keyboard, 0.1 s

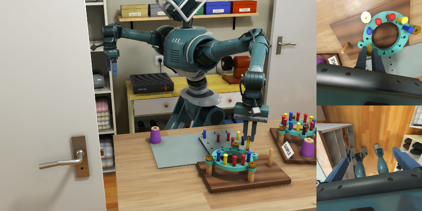R -258 433 1652, 0 100 0, -40 0 92, 110. L 307 516 1012, -1 100 1, -93 -1 36, 14. Base. Camera 673, -1 36 93, 100 3 0

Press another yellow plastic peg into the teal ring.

L> d1 f6 s1 x14
